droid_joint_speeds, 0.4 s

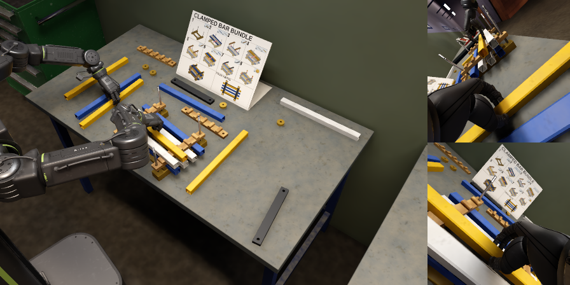R joints 87 23 -113 96 38 -60 92, 570 -36 94, 7 0 -100, 99 8 7, 20, tips 12 24 104, 20 56 105, 5 56 105, -8 36 47, -18 35 43. L joints 71 46 -99 55 133 -55 -89, 565 297 25, 0 1 -100, -23 97 1, 20, tips 13 -24 104, 20 -57 105, 6 -57 105, -9 -34 53, -18 -33 48. Torso joints 756. Base. Camera 112 -990 1190, 41 52 -75, 77 -64 -2

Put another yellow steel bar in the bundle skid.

[0.00, 0.01, 0.01, 0.00, 0.03, 0.01, -0.02, 0.70, -0.001, -0.038, 0.011, 0.001, 0.026, 0.007, 0.000, 0.027, 0.011, 0.000, 0.000, 0.000, 0.000, 0.000, 0.000, 0.48, 0.42, -0.29, 1.19, -0.51, 0.54, 1.25, 0.93, -0.002, -0.005, -0.001, -0.001, 0.007, -0.001, -0.002, 0.004, -0.002, 0.000, 0.000, -0.006, -0.002, -0.003, -0.008, 0.000, 0.000, 0.000, 0.000]
